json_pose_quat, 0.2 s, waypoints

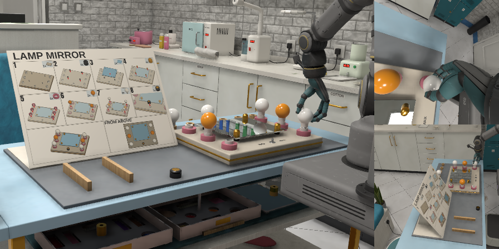R 369 -104 943, 25 39 -89, -48 -75 -46, 34, tips 13 14 105, 21 61 105, 5 61 105. Base. Camera -549 951 1234, 80 -55 -24, -56 -83 4
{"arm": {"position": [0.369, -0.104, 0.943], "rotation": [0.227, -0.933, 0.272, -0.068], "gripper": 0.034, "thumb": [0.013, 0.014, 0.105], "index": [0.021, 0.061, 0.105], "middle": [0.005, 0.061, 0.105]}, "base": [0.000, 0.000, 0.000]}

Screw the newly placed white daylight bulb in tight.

{"arm": {"position": [0.367, -0.101, 0.943], "rotation": [0.172, -0.711, 0.663, -0.159], "gripper": 0.020, "thumb": [0.015, 0.032, 0.101], "index": [0.019, 0.051, 0.103], "middle": [0.005, 0.052, 0.102]}, "base": [0.001, 0.000, 0.000]}
